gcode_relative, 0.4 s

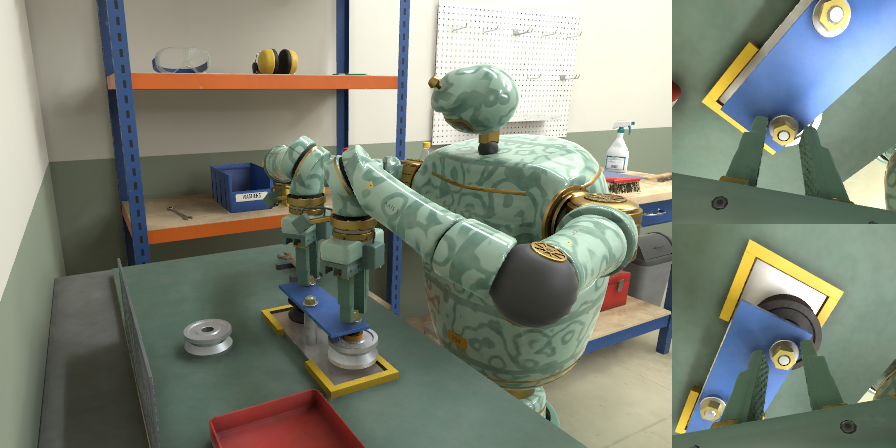R 462 -74 116, -1 0 -100, -77 -63 1, 29. L 464 96 116, -1 0 -100, -87 -48 1, 29. Base. Camera 822 716 446, -45 -85 -26, -88 47 0

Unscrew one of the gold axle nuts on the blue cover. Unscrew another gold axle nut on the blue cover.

T1 G91 G1 X0.0 Y-0.1 Z0.0 A0.3 B-0.1 C6.2 S29.3
T2 G91 G1 X-0.8 Y-0.5 Z0.7 A0.0 B0.0 C6.2 S29.3
